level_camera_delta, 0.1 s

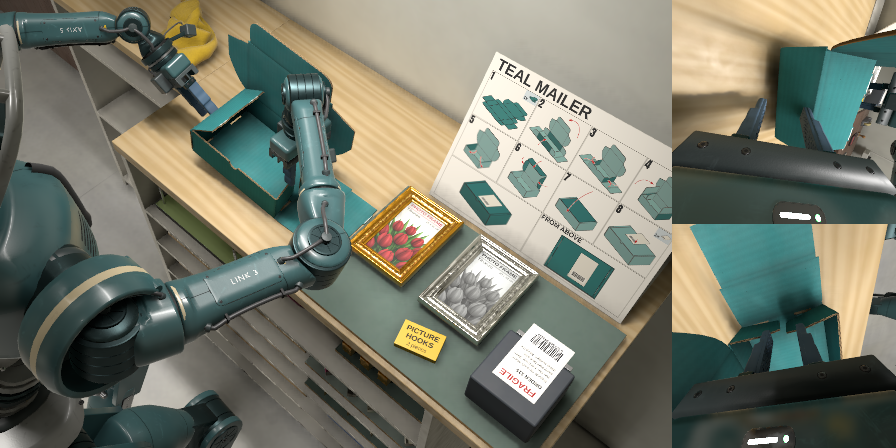R -85 1053 873, -10 100 1, -69 -6 -72, 34. L -272 1043 1031, 58 75 -32, 49 -63 -61, 48. Base. Camera 1124, -1 81 58, 100 1 0

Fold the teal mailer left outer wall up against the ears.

R499517500499500501501 L508504492502501502502 B500500500
